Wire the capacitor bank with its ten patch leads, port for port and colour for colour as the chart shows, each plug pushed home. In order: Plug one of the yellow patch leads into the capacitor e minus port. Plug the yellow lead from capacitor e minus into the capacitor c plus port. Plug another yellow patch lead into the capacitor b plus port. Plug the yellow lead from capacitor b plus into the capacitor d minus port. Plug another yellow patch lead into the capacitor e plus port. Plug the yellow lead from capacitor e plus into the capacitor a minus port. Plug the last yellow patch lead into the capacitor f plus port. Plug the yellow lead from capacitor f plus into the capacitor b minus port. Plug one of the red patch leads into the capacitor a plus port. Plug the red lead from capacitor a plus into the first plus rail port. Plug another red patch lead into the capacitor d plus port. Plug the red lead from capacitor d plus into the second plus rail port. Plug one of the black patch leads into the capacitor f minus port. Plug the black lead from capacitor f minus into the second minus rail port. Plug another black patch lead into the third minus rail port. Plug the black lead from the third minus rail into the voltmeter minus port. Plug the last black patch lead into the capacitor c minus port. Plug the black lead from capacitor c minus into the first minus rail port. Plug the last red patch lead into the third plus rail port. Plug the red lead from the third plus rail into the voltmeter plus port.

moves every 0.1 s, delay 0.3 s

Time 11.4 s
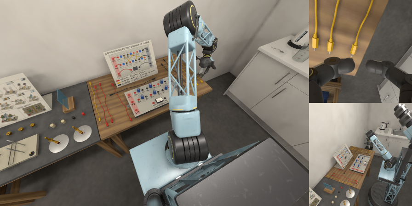C556 R611674446518598490574493567018t500478658i530622660m500519660r470622660e527547383

R499507500500505500500
R499514501500510500500
R498523503500515500500
R498528504500517500500
R497531503500513500500
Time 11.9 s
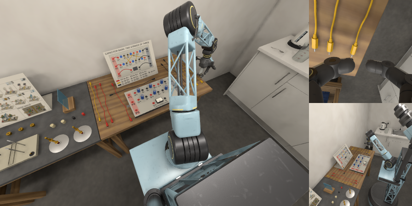C555 R611675446517598490576493565018t500478658i530622660m500519660r470622660e527548384

R498529502501507500500
R499522501501503500500
R500514500
R500507500
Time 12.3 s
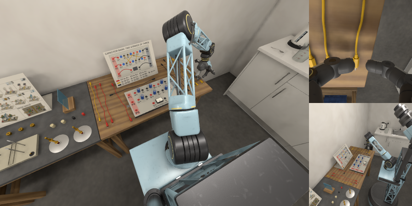C556 R610686447515598486588493547018t500478658i530622660m500519660r470622660e527557389

hold
hold
R501505500t500500502i500503497m500498500r500503497
Rt500503502m500495500
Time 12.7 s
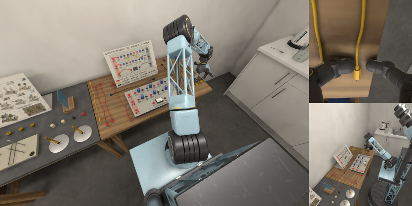C555 R609691447514598486589493545017t500479656i530622660m500519660r470622660e528560391

hold
Rm500495500
Rt500502501m500495500
Rt500502501m500495500
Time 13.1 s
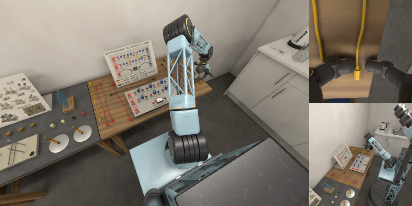C555 R609691447514598486589494545013t500480656i530621660m500516660r470621660e528560391

Rm500495500
Rt500503502m500496501
Rm500496501
Rt500503502m500496501
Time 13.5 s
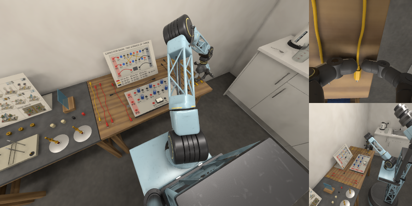C555 R609691447514598486589493545004t500483656i530621660m500511659r470621660e528560391

Rt500501500m500496498r500503497
Rt500507497i500500499m500487492r500500499
Rt500513493i500497503m500478485r500497503
Rt500514493i500494505m500477484r500494505
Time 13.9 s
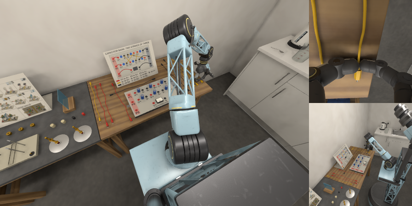C555 R609691447514598487589493545000t500485657i530621660m500508660r470621661e528560391

R501503500i500494505m500478485r500494504
R501498500t500511494i500494504m500481488r500494504
R501490500t500509495m500484490
R500477501t500508496m500487492r500496503
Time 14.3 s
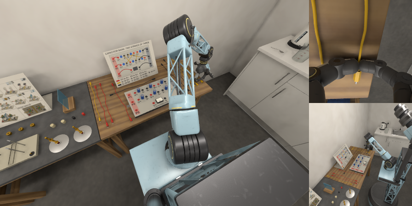C555 R609691447514598486589493545000t500486656i530616665m500506659r470616665e528560391

R498468502t500506498i500496502m500490495r500495503
R498470503t500503499m500494497r500497502
R498479502t500503499i500498501m500495497r500502498
R499488501i500502499r500503498
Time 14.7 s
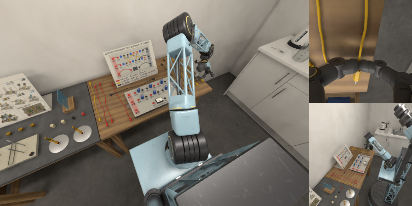C555 R609685447515598487589493545000t500486657i530610668m500506660r470610669e527558390

Ri500503498m500494496e496501500
Rt500504498i500501499m500493496
Rt500505498i500499501m500492496r500498501
Ri500497502m500492495
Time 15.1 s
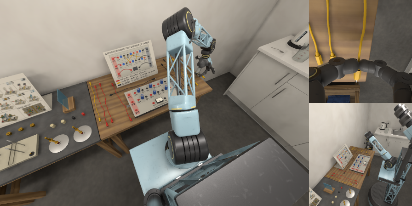C555 R609677448515598487589493545000t500485658i530609669m500506660r470609669e526553387

Rt500506497i500496503m500491494r500497502
Rm500490494r500496502
Ri500512491r500512491
Ri500514490r500514490
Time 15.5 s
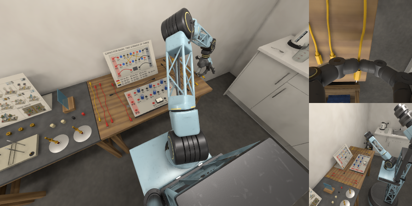C555 R609677448515598486589493545000t500486658i530607670m500506661r470608670e525554387

Ri500514490r500514490
Ri500512490r500510492
Rr500507494
hold
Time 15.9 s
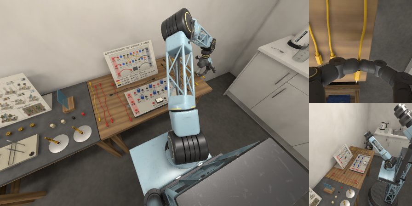C555 R609677448515598486589493545000t500486658i530619662m500506661r470619662e525554387

Ri500504496
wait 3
R495498498501496500500
R488496496502491501500
R479492493504485502500
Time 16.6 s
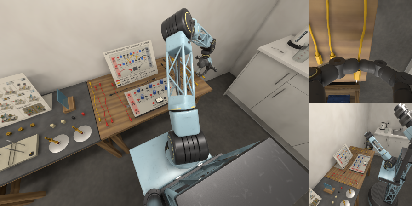C555 R609677448515598486589493545000t500486658i530625657m500506661r470626656e525554387

R471490491506479504500
R464488488507474506500
R460486486507470507500
R458486485506467509500
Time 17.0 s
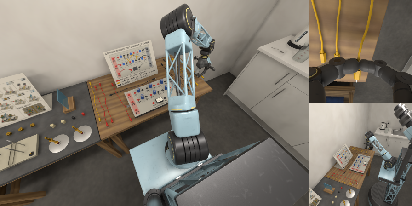C555 R604676447515599491583493555000t500486658i530625657m500506661r470626656e524548383

R458487485505466510500
R460489486504466511500
R461489486503466512500
R463490487502465512500
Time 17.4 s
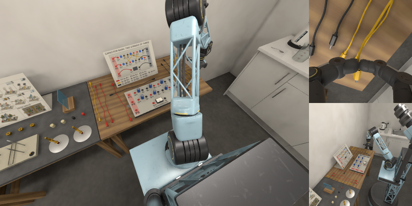C555 R586670441504600506548493587000t500486658i530625657m500506661r470626656e530526364

R464491487500465512500e520493489
R465493488498465512500e516499497
R466494488497466512500e514503503
R468494488495466512500e511507508
